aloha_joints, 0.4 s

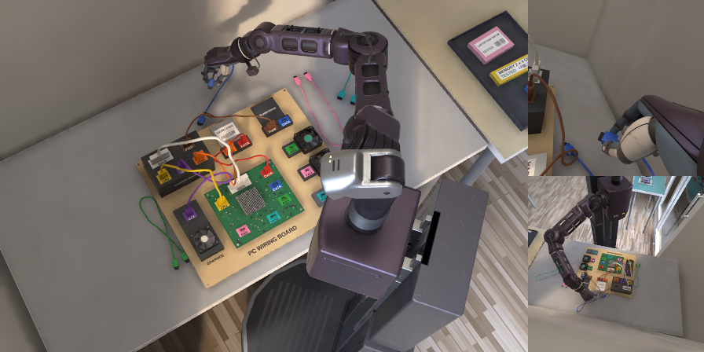R joints 23 72 -37 82 105 -32 -20, 500 -393 127, 12 29 -95, 98 13 16, 4, tips 14 28 105, 13 52 105, 6 38 53, -8 36 47, -18 35 43. Torso joints 736. Base. Camera 126 432 1583, 10 -39 -92, -95 -33 3
[0.394, 1.255, -0.642, 1.427, 1.841, -0.561, -0.353, 0.05, 0.014, 0.028, 0.105, 0.013, 0.052, 0.105, 0.006, 0.038, 0.053, -0.008, 0.036, 0.047, -0.018, 0.035, 0.043, 0.736, 0.000, 0.000, 0.000]

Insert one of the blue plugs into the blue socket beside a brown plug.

[0.116, 1.556, -0.629, 1.712, 1.915, -0.232, -0.558, 0.00, 0.015, 0.043, 0.099, 0.015, 0.035, 0.099, 0.006, 0.038, 0.053, -0.008, 0.036, 0.048, -0.018, 0.035, 0.043, 0.736, 0.000, 0.000, 0.000]
